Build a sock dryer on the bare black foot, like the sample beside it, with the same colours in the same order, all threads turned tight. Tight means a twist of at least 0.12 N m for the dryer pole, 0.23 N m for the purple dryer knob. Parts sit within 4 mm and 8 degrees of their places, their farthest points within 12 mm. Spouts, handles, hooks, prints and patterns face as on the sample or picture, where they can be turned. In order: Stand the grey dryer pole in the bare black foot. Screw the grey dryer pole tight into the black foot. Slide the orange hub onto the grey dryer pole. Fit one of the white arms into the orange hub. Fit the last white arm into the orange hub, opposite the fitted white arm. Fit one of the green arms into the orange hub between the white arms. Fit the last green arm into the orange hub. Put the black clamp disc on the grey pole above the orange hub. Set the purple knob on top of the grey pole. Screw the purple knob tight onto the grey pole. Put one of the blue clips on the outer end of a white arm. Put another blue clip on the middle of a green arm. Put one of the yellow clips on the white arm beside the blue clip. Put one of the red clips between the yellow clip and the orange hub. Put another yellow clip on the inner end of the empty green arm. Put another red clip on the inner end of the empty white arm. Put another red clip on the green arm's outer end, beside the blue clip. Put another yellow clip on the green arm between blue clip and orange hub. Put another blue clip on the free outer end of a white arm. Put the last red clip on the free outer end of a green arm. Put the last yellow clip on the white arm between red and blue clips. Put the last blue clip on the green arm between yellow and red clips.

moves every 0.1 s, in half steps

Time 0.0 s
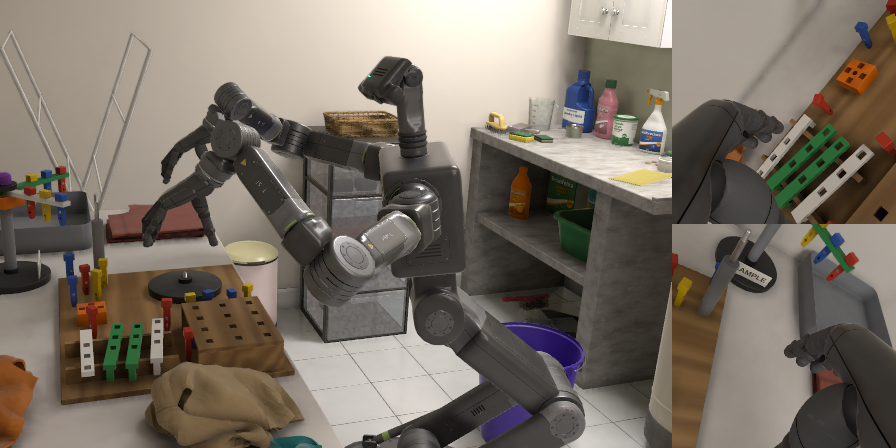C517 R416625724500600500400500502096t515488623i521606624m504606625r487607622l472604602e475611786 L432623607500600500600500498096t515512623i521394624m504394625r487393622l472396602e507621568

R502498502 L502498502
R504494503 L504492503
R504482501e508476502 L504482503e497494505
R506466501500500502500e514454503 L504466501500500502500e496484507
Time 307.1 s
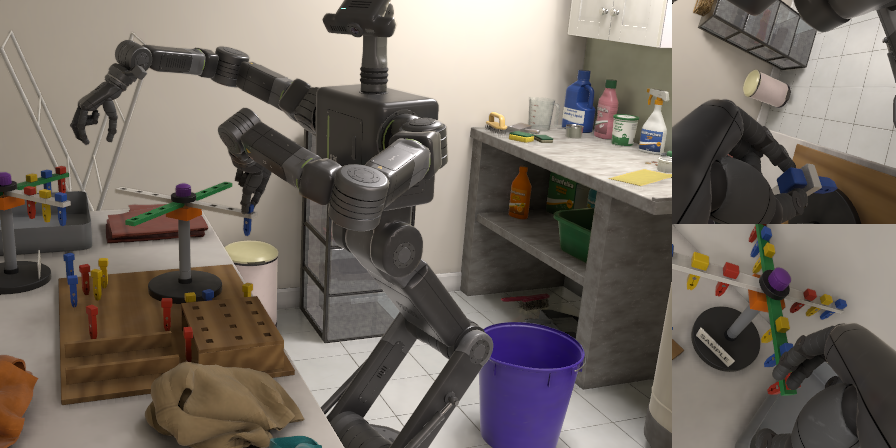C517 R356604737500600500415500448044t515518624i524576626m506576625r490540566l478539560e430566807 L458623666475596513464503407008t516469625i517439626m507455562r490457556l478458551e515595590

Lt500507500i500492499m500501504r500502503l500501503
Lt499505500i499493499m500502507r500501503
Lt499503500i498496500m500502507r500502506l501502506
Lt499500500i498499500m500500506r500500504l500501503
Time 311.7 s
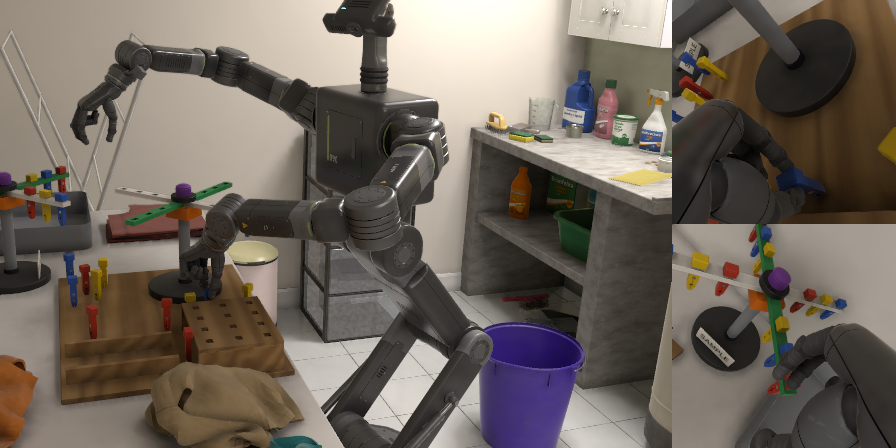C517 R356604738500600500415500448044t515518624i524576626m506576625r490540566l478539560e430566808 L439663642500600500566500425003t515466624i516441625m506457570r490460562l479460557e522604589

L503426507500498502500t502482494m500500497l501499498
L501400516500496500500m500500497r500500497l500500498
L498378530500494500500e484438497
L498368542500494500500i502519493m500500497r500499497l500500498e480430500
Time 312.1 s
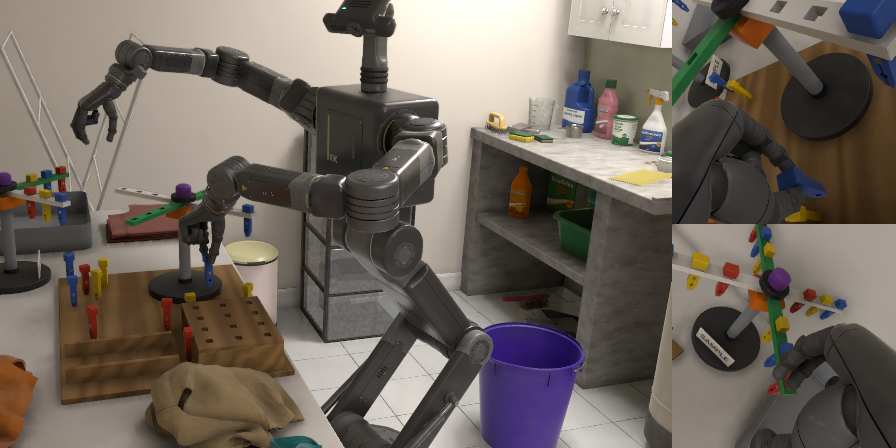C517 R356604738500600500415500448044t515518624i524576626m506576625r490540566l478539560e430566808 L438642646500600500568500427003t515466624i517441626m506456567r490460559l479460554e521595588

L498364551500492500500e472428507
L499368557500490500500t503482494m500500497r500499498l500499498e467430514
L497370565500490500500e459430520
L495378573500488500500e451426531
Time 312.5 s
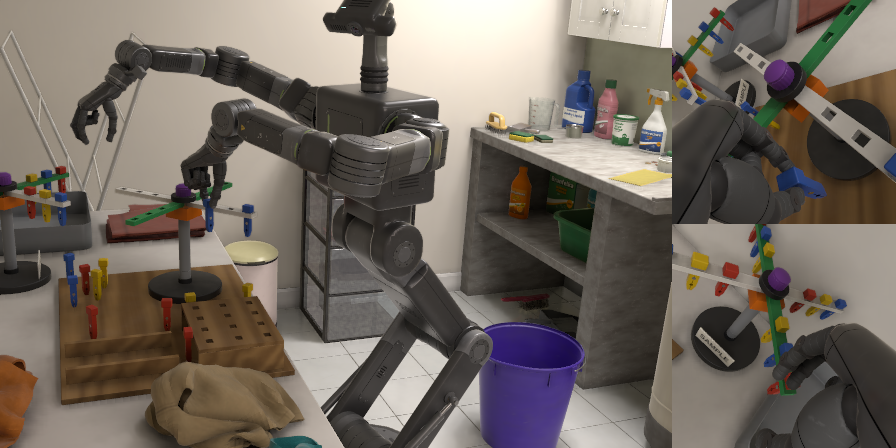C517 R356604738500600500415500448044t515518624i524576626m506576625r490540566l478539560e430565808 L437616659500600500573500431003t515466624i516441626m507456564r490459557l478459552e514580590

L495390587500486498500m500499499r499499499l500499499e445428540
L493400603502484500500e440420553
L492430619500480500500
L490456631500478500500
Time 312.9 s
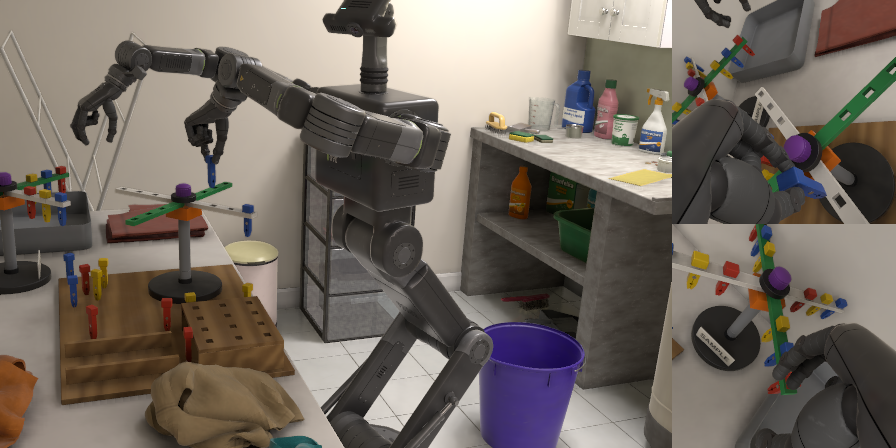C517 R356604738500600500415500448044t515518624i524576626m506576625r490540566l478539560e430566808 L435598680500600499581499441003t515466624i516441626m507455563r490458556l478458551e502565601

L490478639500478500500
L490496639502476500500
L491512627502478502500e439460602
L493526603502482502500e452474588
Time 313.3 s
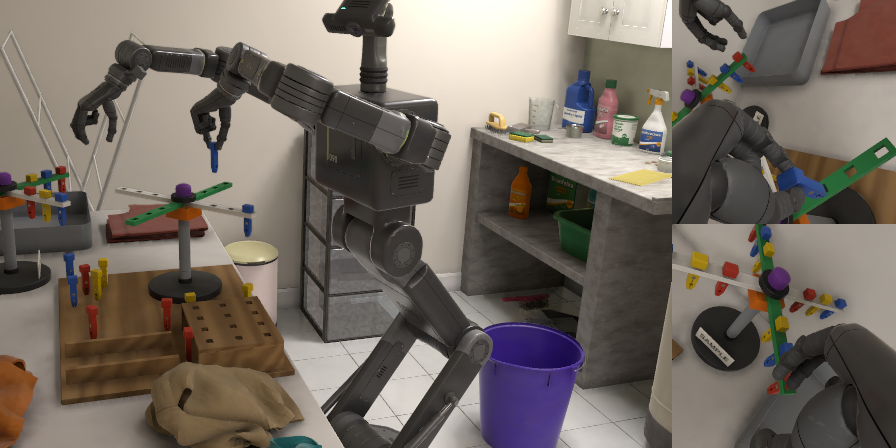C517 R356604738500600500415500448044t515518624i524576626m506576625r490540566l478539560e430566807 L433599708500600499589499454003t515466624i516441626m507455563r490458556l478458551e488555621

L497540567502488502500
L500548529
L503542505
L505522497500500500500
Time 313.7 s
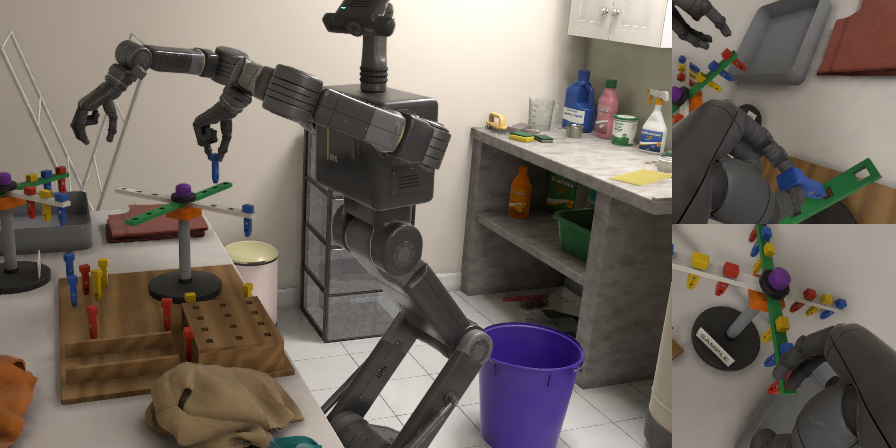C517 R356604737500600500415500448044t515518624i524576626m506576625r490540566l478539560e430565807 L432607714500600500590500457003t515466624i516441626m507455563r490458556l478458551e483556628

hold
hold
hold
L500500500500494502500
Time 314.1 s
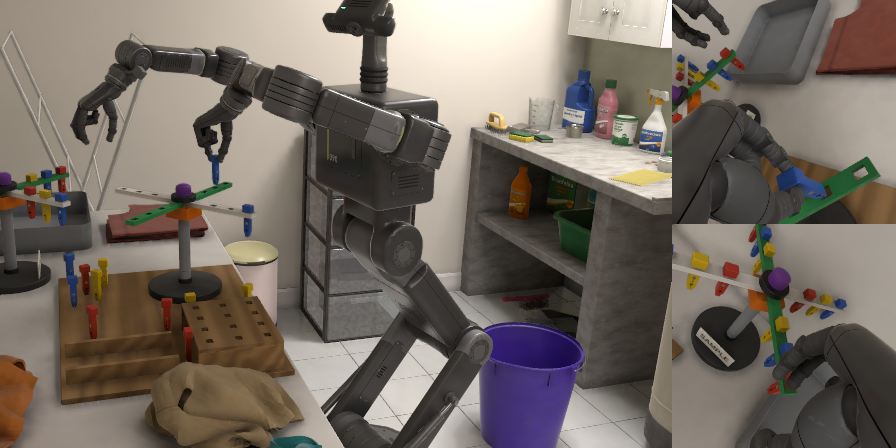C517 R356604738500600500415500448044t515518624i524576626m506576625r490540566l478539560e430565807 L432608714500600500591500458003t515466624i516441626m507455563r490458556l478458551e483557628

L498502500499490504500
L500506500
L502510498
L502516498
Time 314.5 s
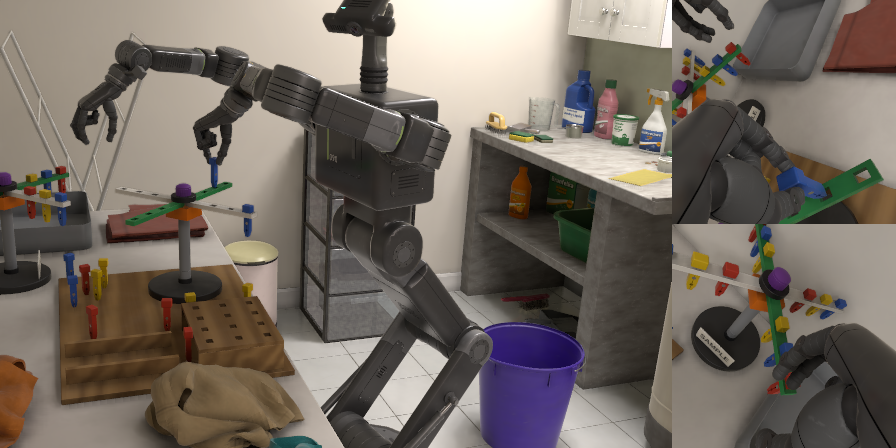C517 R356604738500600500415500448044t515518624i524576626m506576625r490540566l478539560e430565807 L432610714498600499592501461003t515466624i516441626m507455563r490458556l478458551e482556629

L504522499
L504530499
L502538498e493514505
L502550498t504482494r500499499e490528500
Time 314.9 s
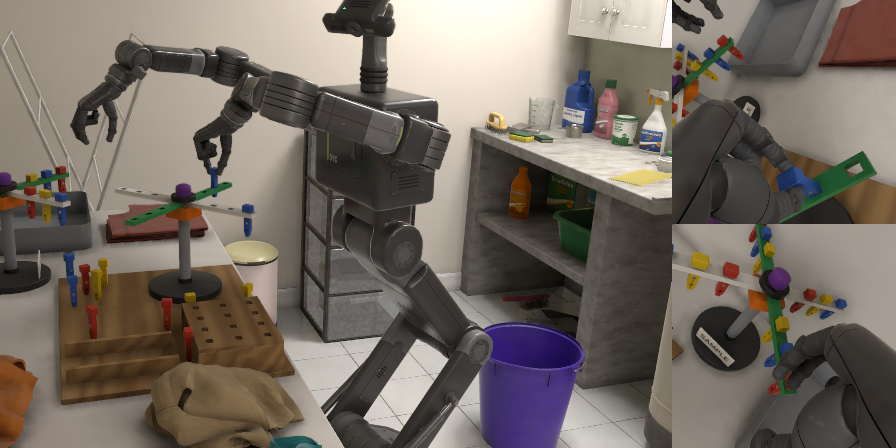C517 R356604738500600500415500448044t515518624i524576626m506576625r490540566l478539560e430565807 L432616714498600499592501461003t515466624i516441626m507455563r490458556l478458551e481559629

L504558499e482556500
L507540497e487550495
L509514496
hold
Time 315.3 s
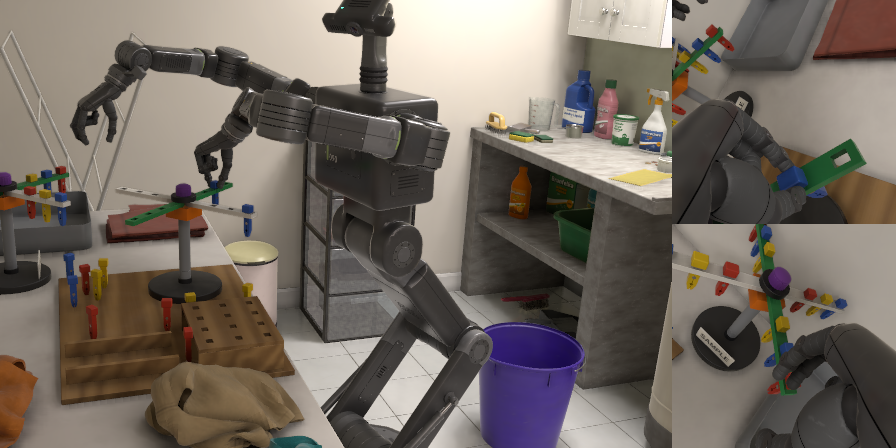C517 R356604738500600500415500448044t515518624i524576626m506576625r490540566l478539560e430565807 L432624713498600500592501461003t516466624i516441626m507455563r490457556l478458551e479567628

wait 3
Lt501491498i501510497
Lt500501500i500501500
Li500499500
L504500499500498500500t500502500i500499500
Lt500502500i500499500
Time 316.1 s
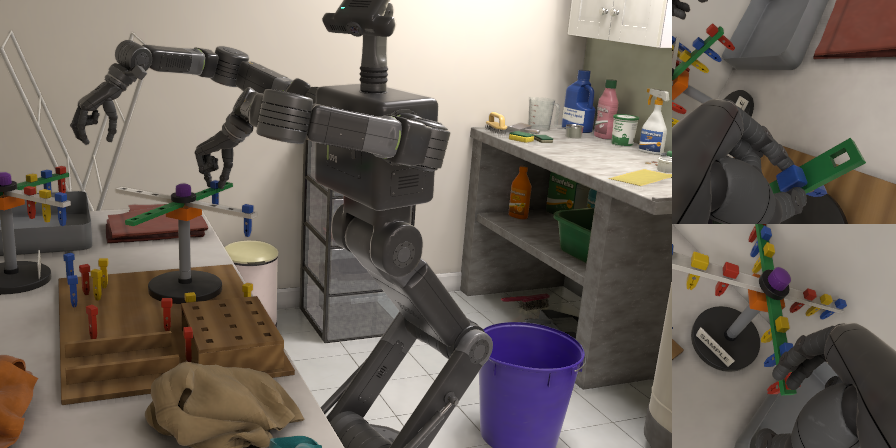C517 R356604738500600500415500448044t515518624i524576626m506576625r490540566l478539560e430565807 L433624713498600499592501462007t516468625i516438627m507455563r490457556l478458551e479567628

Lt500503500i500498499
Lt500508500i499492499m500500503r500501504l501502502
Li499491499m500500505l500501503
Li499494500m500500506r500502506l501502506
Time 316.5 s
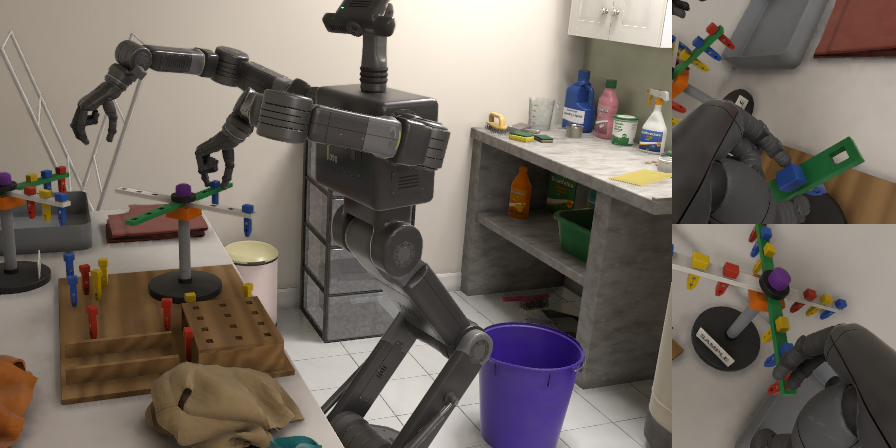C517 R356604738500600500415500448044t515518624i524576626m506576625r490540566l478539560e430565807 L433624713498600499592501462018t516475625i515430625m507456567r490458559l478460554e479567628

Lt499501500i499499500m500500506r500501504
Li500502500m500500505r500500504l500500503
Lm500500502r500500502l500500502
L502482498m500500502r500500502
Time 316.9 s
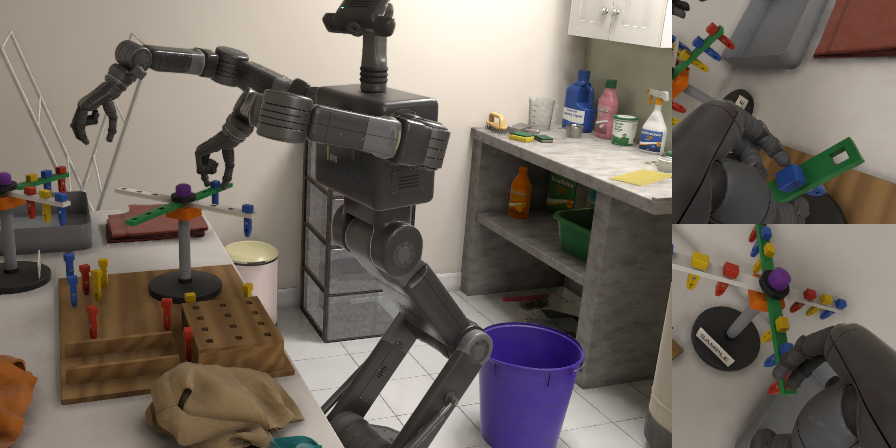C517 R356604738500600500415500448044t515518624i524576626m506576625r490540566l478539560e430565807 L433624713498600499592501462018t515476625i515430626m507456572r490459564l478461558e479567628

L502456498r500500502
L501442486500498502500r500500502l501500501
L495444464501494504500m500500501r500501501
L490460431501488506500
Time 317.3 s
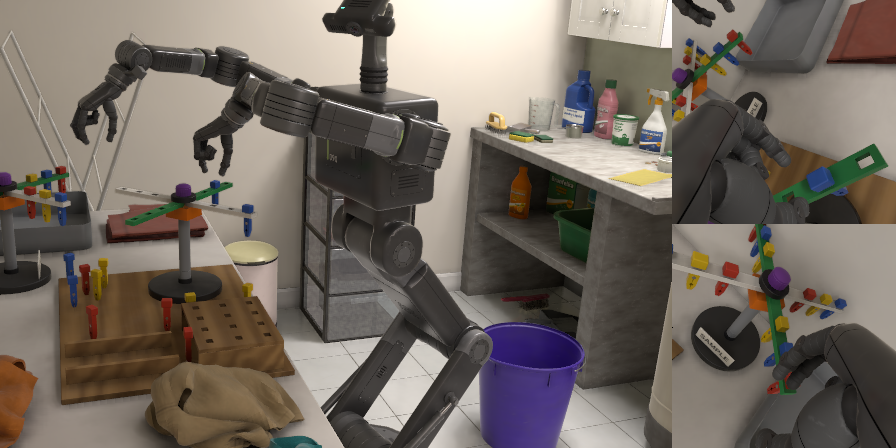C517 R356604738500600500415500448044t515518624i524576626m506576625r490540566l478539560e430565807 L431614709496600500593503465018t515476625i515431626m507456574r490460566l479461559e482563625

L483478394502484509500
L484490368502488509500e563508413
L491492355501494506500e576512407
L506494358499506504500e586520409
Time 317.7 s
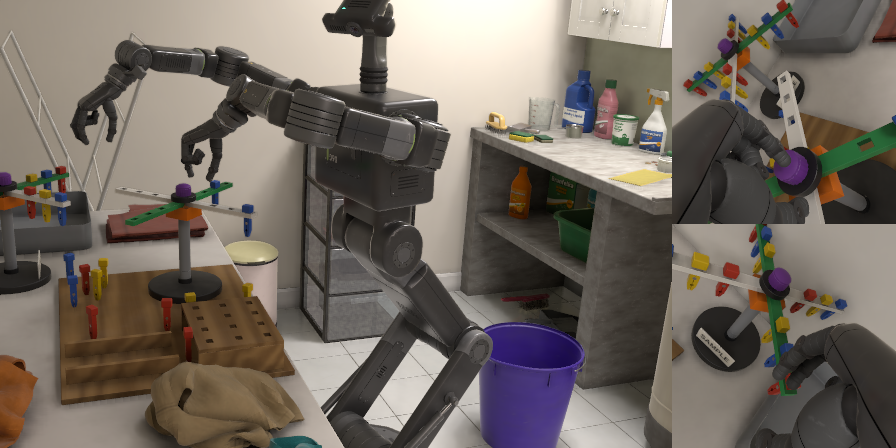C517 R356604737500600500415500448044t515518624i524576626m506576625r490540566l478539560e430565807 L428611682491600500595508471018t515476625i515431626m507456574r490460566l479461559e494564608

L524500364498520500500e596530411
L546526383499526496500e598542420
L567558410499524494500e590546437
L583590435497518493500
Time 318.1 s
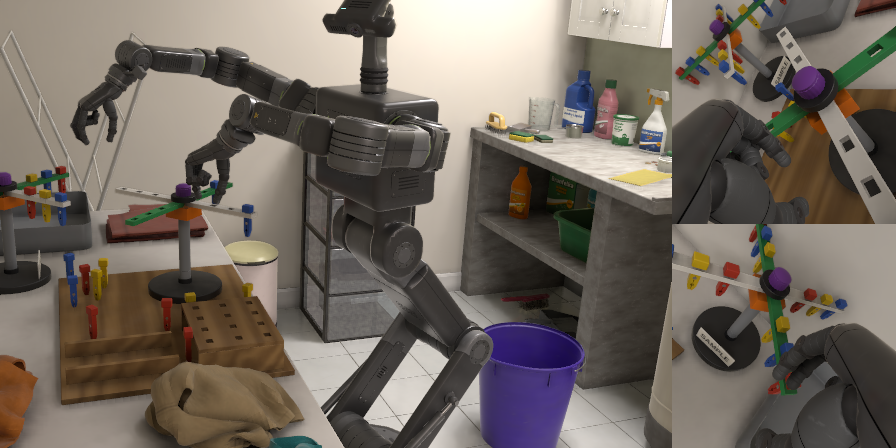C517 R356604737500600500415500448044t515518624i524576626m506576625r490540566l478539560e430566808 L438619660494600501590506456018t515476625i515431626m507456574r490460566l479461559e513572592

L587602454497512493500
L586610468499506494500
L584612476500504492500
L571600482
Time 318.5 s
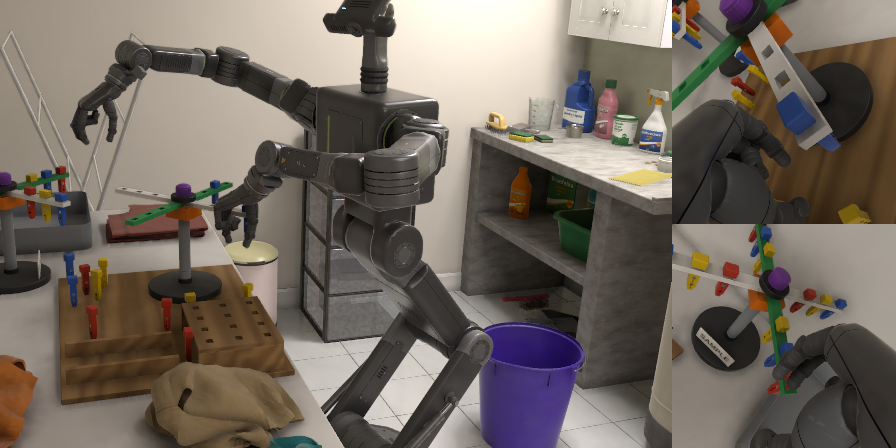C517 R356604738500600500415500448044t515518624i524576626m506576625r490540566l478539560e430566808 L453639654498600500588502452018t515476625i515431626m507456574r490460566l479461559e528584585

L547580489501502496500e532538494
L524552495e515518497
L509524498e502506500
Le500502500
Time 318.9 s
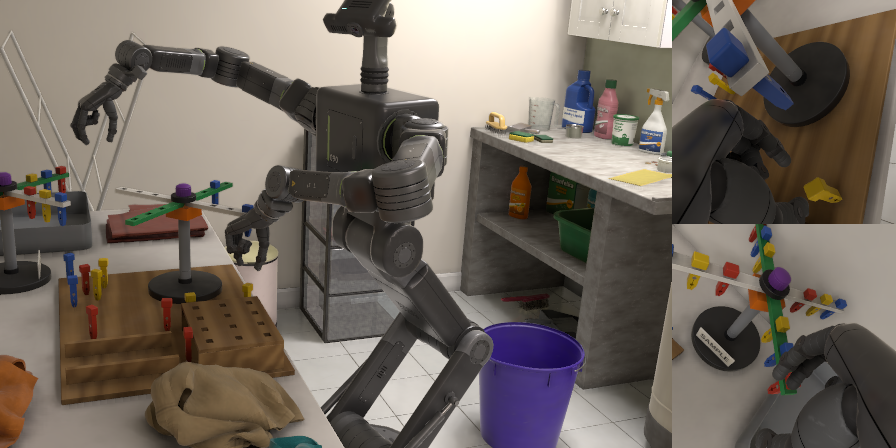C517 R356604738500600500415500448044t515518624i524576626m506576625r490540566l478539560e430566808 L459651653500600500587500451018t515476625i515431626m507456574r490460566l479461559e533589584

hold
hold
L500526500498496500500
L498554502498490500500
L500566502
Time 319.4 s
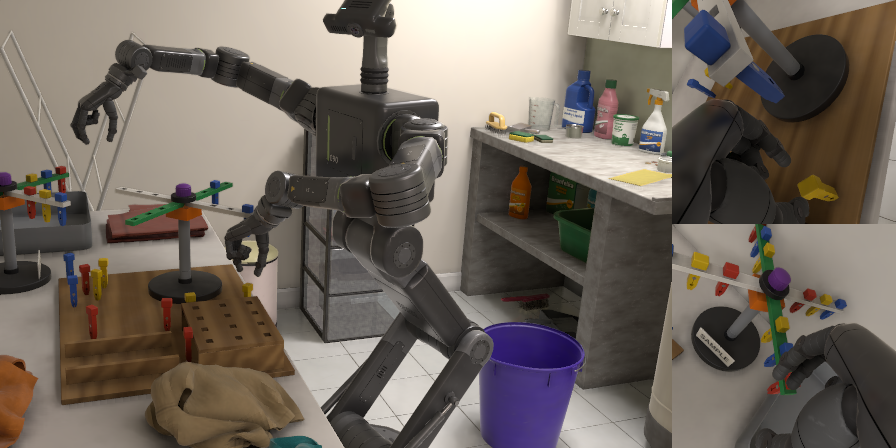C517 R356604738500600500415500448044t515518624i524576626m506576625r490540566l478539560e430566808 L459656653500600500589499454018t515476625i515431626m507456574r490460566l479461559e532593584

L500558500
L502534498
hold
hold
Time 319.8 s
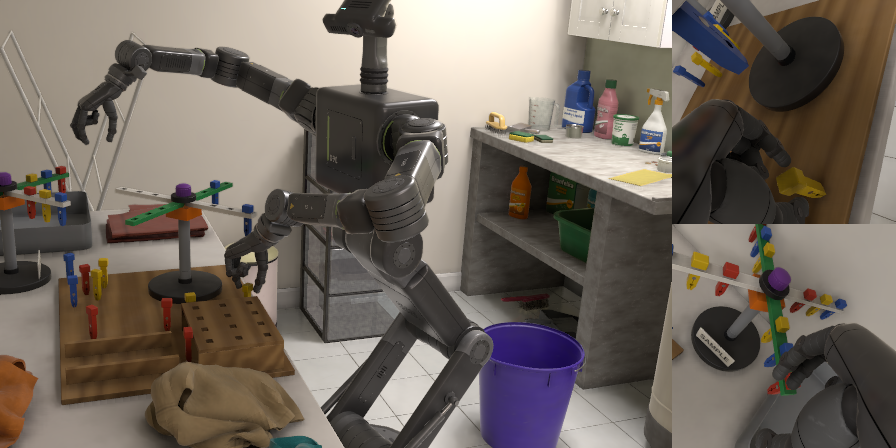C517 R356604738500600500415500448044t515518624i524576626m506576625r490540566l478539560e430566808 L459665653500600500590499455018t515476625i515431626m507456574r490460566l479461559e531598585

L502498500
hold
Lt500494500i500505500
L502498498
Lt500494500i500506500
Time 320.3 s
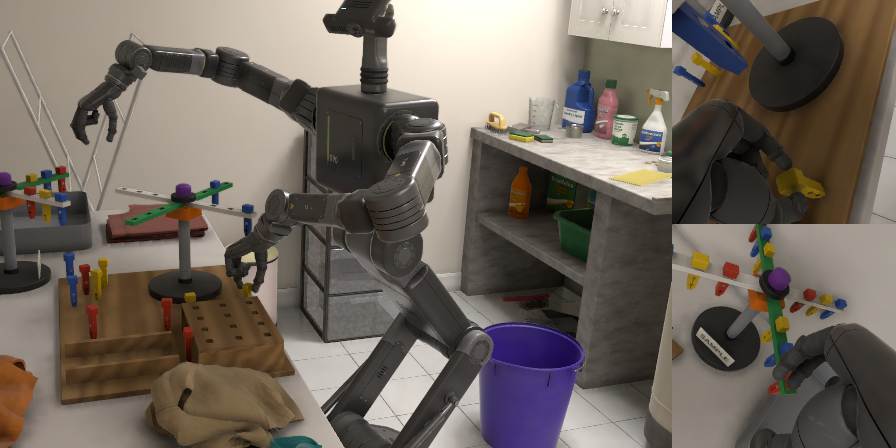C517 R356604738500600500415500448044t515518624i524576626m506576625r490540566l478539560e430566808 L459665653500600499589500455012t515471625i515434626m507456574r490460566l479461559e531598585

Lt500495500i500506500
Lt500495500i500506500
Lt500495500i501506500
Lt501496499i501505499
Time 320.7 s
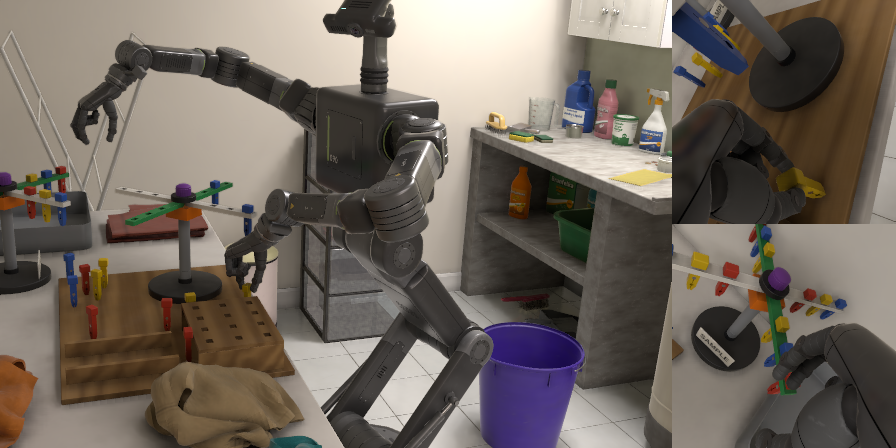C517 R356604738500600500415500448044t515518624i524576626m506576625r490540566l478539560e430566808 L459664653500600499589500455005t515467625i516439626m507456574r490460566l479461559e531598585

Lt501490496i502511496m500500498r500499498l500500498
Lt502484494i503516493m500500497r500500497
Lt502482493i503517493m500500497r500500497l501500497
L502486498m500500497r500500497
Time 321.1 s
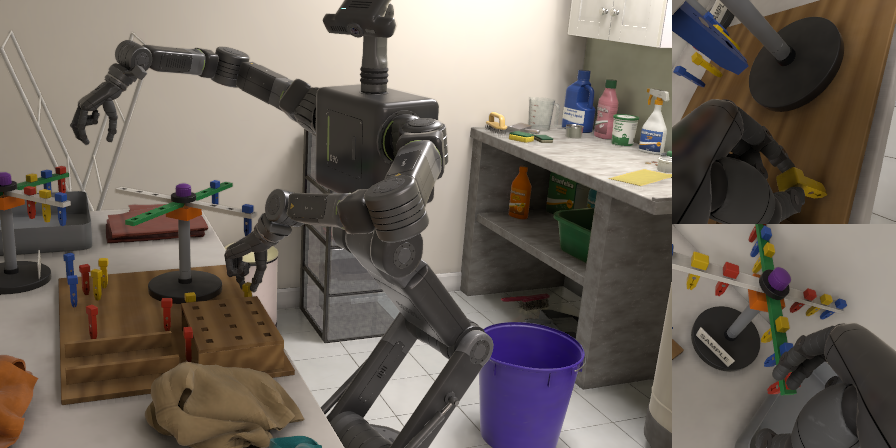C517 R356604738500600500415500448044t515518624i524576626m506576625r490540566l478539560e430566808 L459664653500600499590499455003t515466624i517441625m507456571r490460563l479461557e531598585

L502464498m500500497r500500497l501499498
L496434497500506500500m500500497r500500497l500500498
L485410493502518502500t501483495m500500497r500500497l500500498
L472394486504534503500
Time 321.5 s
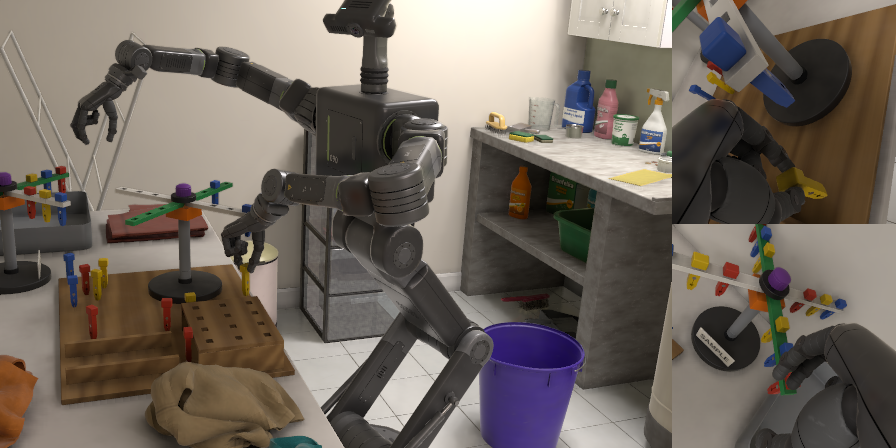C517 R356604738500600500415500448044t515518624i524576626m506576625r490540566l478539560e430566808 L457650652499600500586501448003t515466624i517441625m507456567r490460559l479460554e532591584

L461388482504548503500t502483494m500500497r500499497l500499498
L455384483505558503500
L449382490505566505500m500500497l500499498
L449380500507574506500
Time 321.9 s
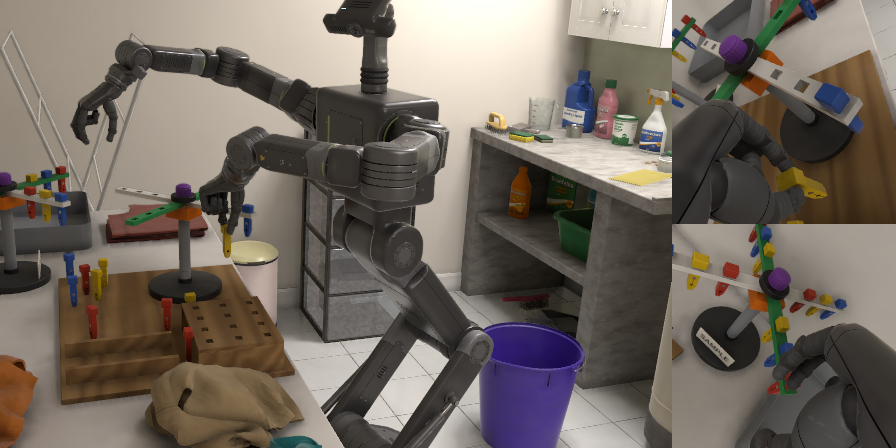C517 R356604738500600500415500448044t515518624i524576626m506576625r490540566l478539560e430566808 L446627649497600503558504418003t515466624i517441625m507456564r490459557l478459552e527581585

L450384514507582506500m500499498r499499499l500499499
L456398536509588506500e394484550
L466424567509588506500e383488566
L486446587505586505500t503483494r500498499e384486577
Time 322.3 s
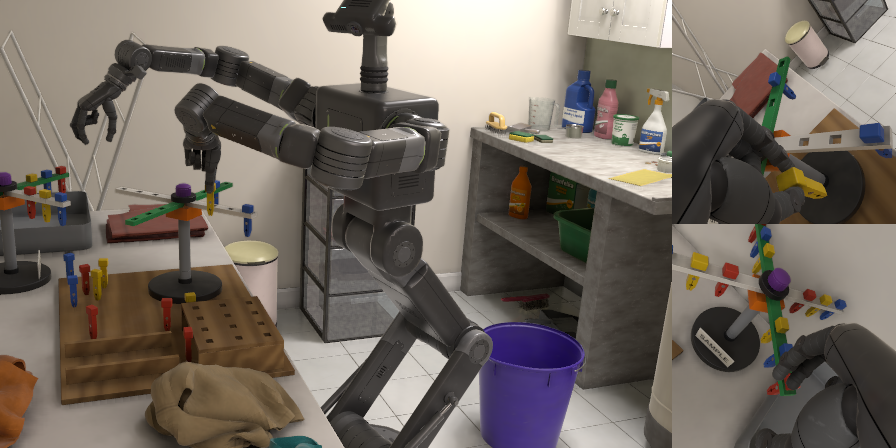C517 R356604737500600500415500448044t515518624i524576626m506576625r490540566l478539560e430565808 L438609659498599511501511401004t515466624i517441625m507455562r490458556l478458551e506578595

L516460591495582503500e405482575
L540462573487570502500e437468561
L551474541484548501500
L546496515485528501500
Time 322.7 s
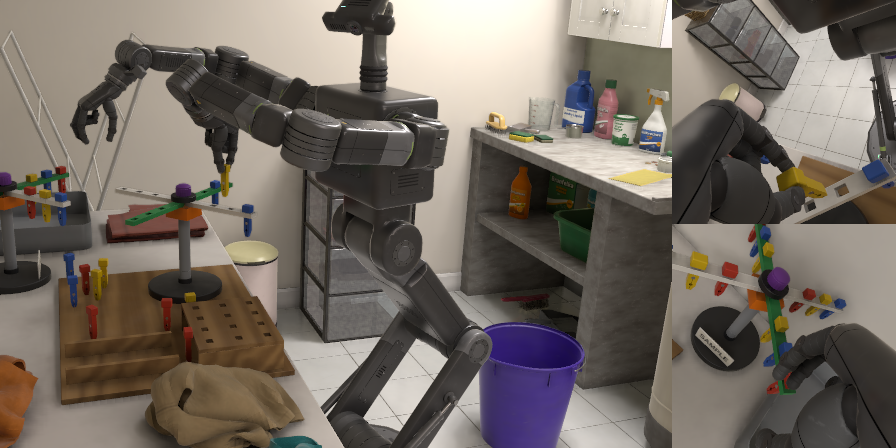C517 R356604738500600500415500448044t515518624i524576626m506576625r490540566l478539560e430565808 L444603672500600504461504408004t516466624i517441625m507455562r490457556l478458551e493574607

L528520502
L513532498496502499500
L502524498498500500500
hold
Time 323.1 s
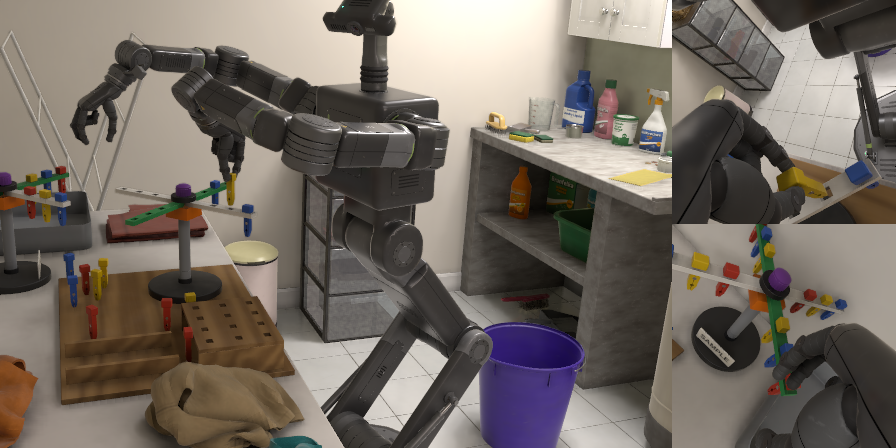C517 R356604737500600500415500448044t515518624i524576626m506576625r490540566l478539560e430565807 L447608671500600500456500410004t516466624i517441625m507455562r490457556l478458551e493575606

hold
hold
hold
hold
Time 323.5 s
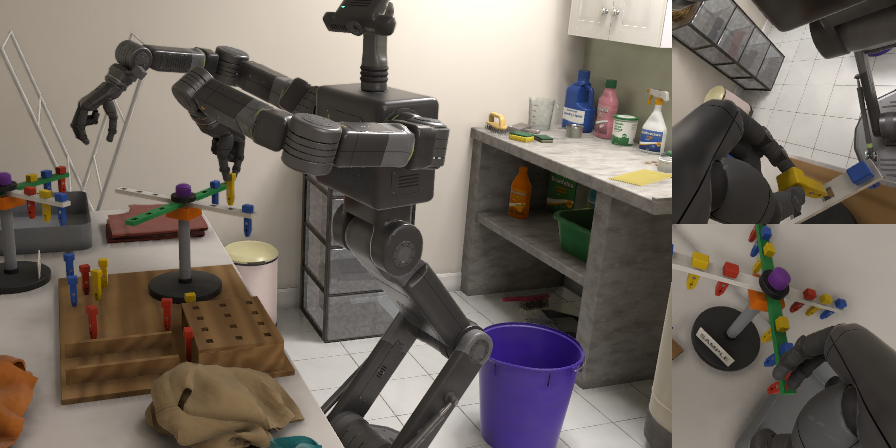C517 R356604738500600500415500448044t515518624i524576626m506576625r490540566l478539560e430565808 L447607672500600500456500410004t516466624i517441625m507455562r490457556l478458551e493575606

L505502495504494503500
L507508495505488503500
L507516495505490503500
L505524497
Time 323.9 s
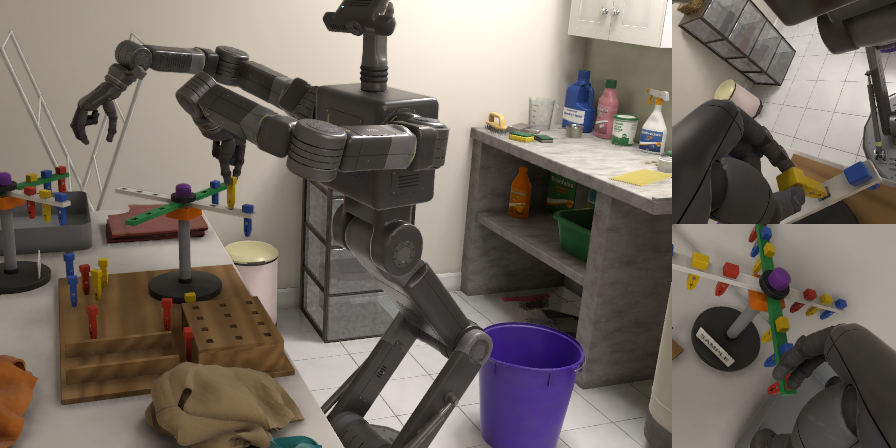C517 R356604738500600500415500448044t515518624i524576626m506576625r490540566l478539560e430565808 L447609671498600503461502408004t516466624i517441625m507455562r490457556l478458551e495577604

L502532498e503508496
L502538500e500510498
L502550500
L502558498
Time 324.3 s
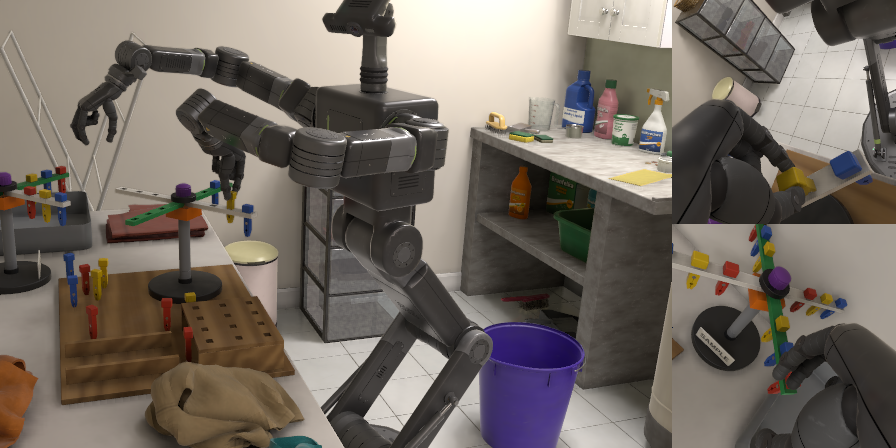C517 R356604738500600500415500448044t515518624i524576626m506576625r490540566l478539560e430566808 L447619671498600503461502408004t516466624i517441625m507455562r490457556l478458551e496581603

L503540496
hold
L504500499
hold
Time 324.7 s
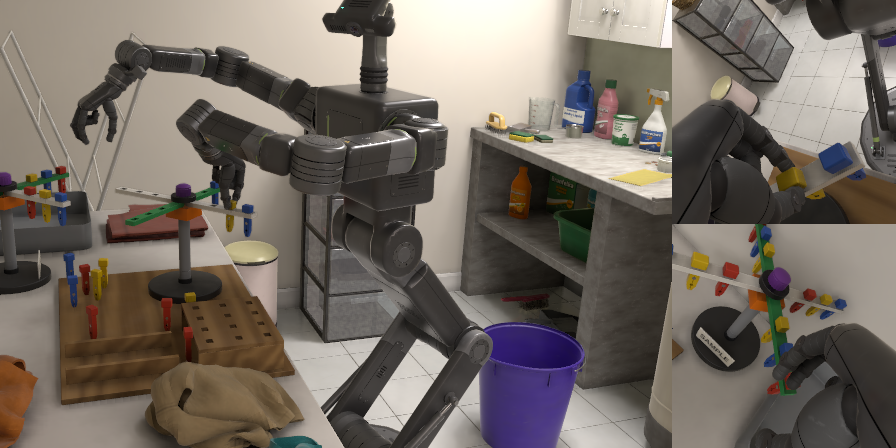C517 R356604738500600500415500448044t515518624i524576626m506576625r490540566l478539560e430565808 L447623671498600503461502408004t515466624i517441625m507455562r490457556l478458551e496584602

Lt504483494
hold
hold
hold
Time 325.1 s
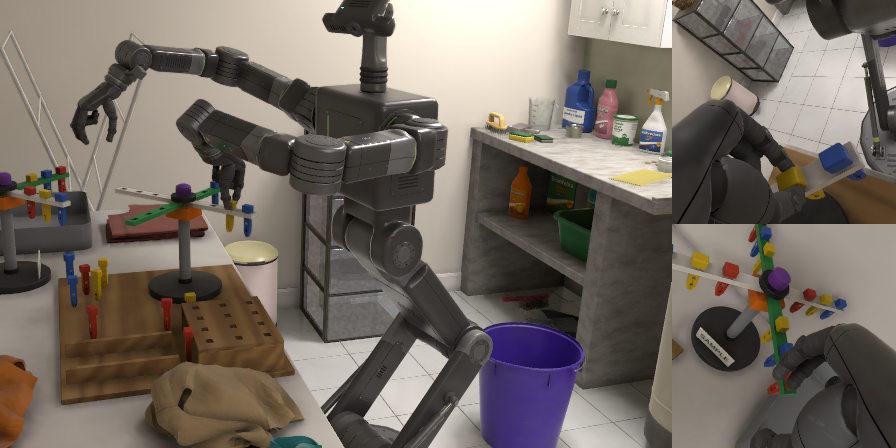C517 R356604738500600500415500448044t515518624i524576626m506576625r490540566l478539560e430565808 L447623671498600503461502408004t516466624i517441625m507455562r490457556l478458551e496584602

L505500497
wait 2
L504498499
hold
Lt502491498i501508498
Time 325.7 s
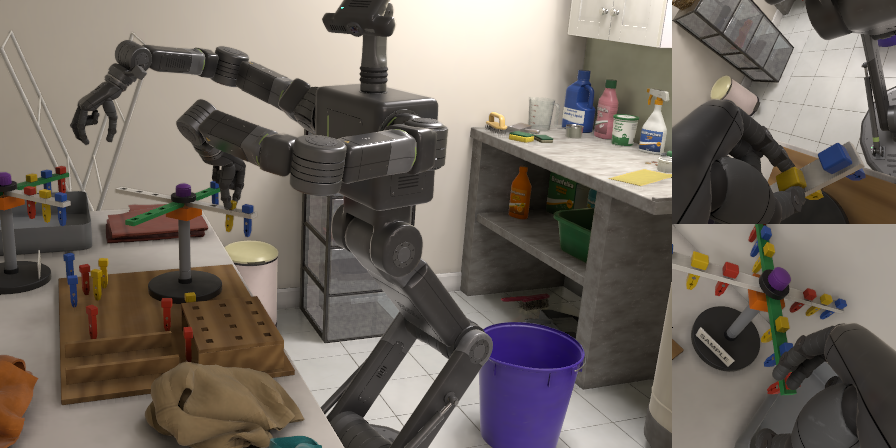C517 R356604738500600500415500448044t515518624i524576626m506576625r490540566l478539560e430565808 L447623671498600503461502408004t516466624i517441625m507455562r490457556l478458551e496584602

Lt500499500i500501500
Lt500501500i500499500
Lt500502500i500499500
Li500499499
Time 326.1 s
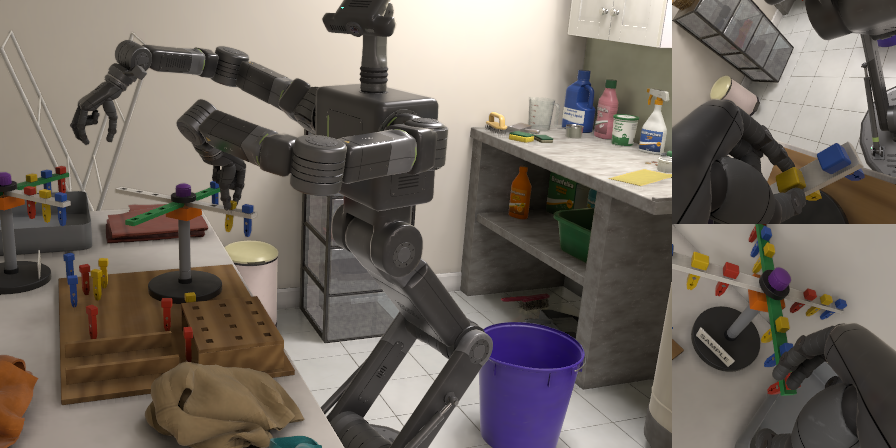C517 R356604738500600500415500448044t515518624i524576626m506576625r490540566l478539560e430565808 L447623671498600503461502408007t515468624i516438626m507455562r490457556l478458551e496584602

Lt501502500i500498500
Lt500507500i499492500m500501504r500502504l501502502
Li499493500m500502507l501503503
Lm499501508r500502507l500501505
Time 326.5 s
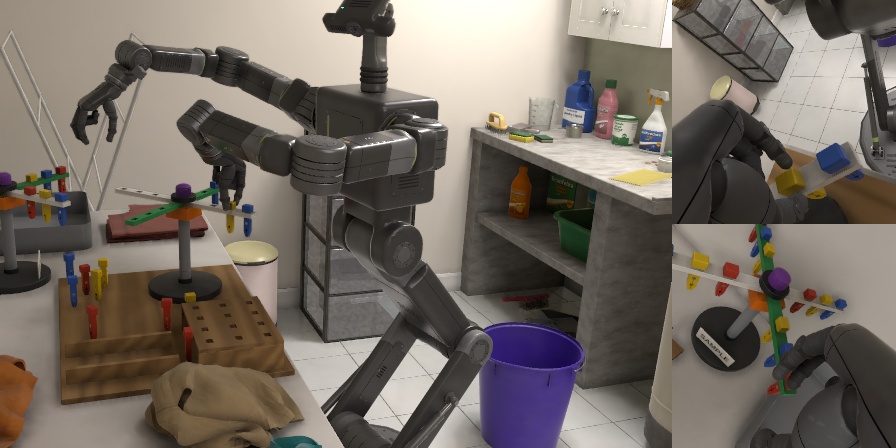C517 R356604738500600500415500448044t515518624i524576626m506576625r490540566l478539560e430565808 L447623671498600503461502408014t515473624i516433626m507456565r490458558l479460552e496584602

Lm499500506l500501504
Lm500500502r500500504
Lm500500502r500500502l501500502
Lm500500502r500500502l501500502
Lm500500502r500500502
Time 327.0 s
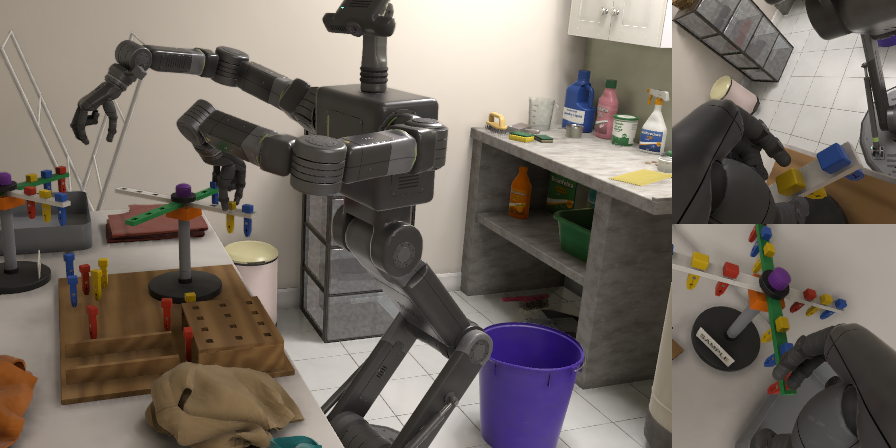C517 R356604738500600500415500448044t515518624i524576626m506576625r490540566l478539560e430565808 L447623671498600503461502408017t515476624i515430625m506457572r490459565l479461558e496584602

L502486498m500500502l500500502
L502464498
L499448496500498500500
L494446489
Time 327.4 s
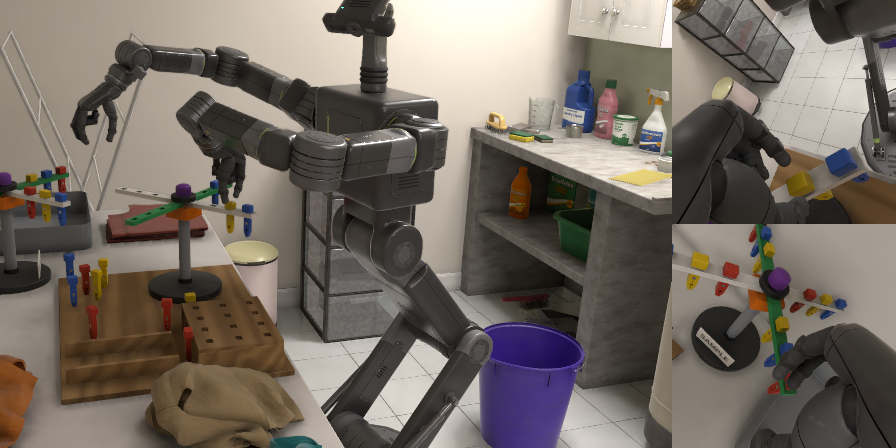C517 R356604738500600500415500448044t515518624i524576626m506576625r490540566l478539560e430565808 L447618670498600503462502408017t515476624i515430625m506457574r490459566l479461560e496581603

L483462474498494498500e497476505
L471490460499490496500e497488504
L457514440499484496500e500504500
L443532417501476496500e500516498
